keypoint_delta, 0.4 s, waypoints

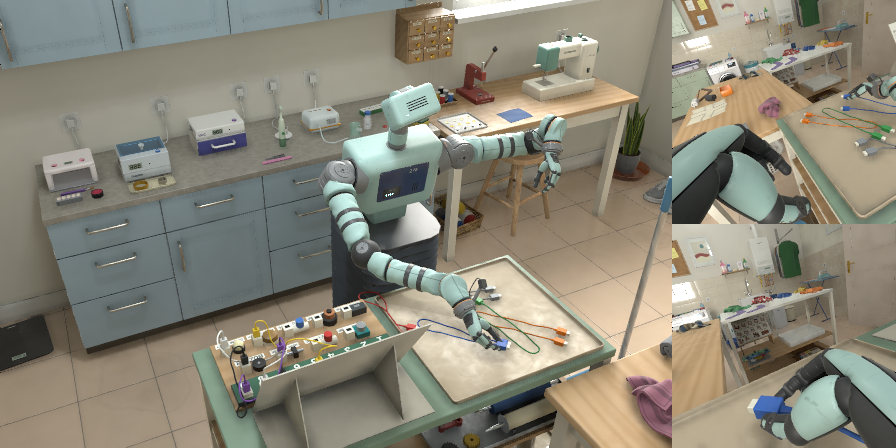R 410 1274 1328, 79 53 -31, -36 -1 -93, 6, tips 13 27 104, 13 53 106, 6 37 55. L 625 1075 1827, -46 87 -20, -40 0 92, 16, tips 12 -20 105, 13 -59 105, 5 -37 62. Base. Camera 1320, -1 55 84, 100 2 0

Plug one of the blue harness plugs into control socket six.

R500481500498499497502500508t502509498i501490497m500501499 L500500500500500500500500500t500500500i499500500m500501500
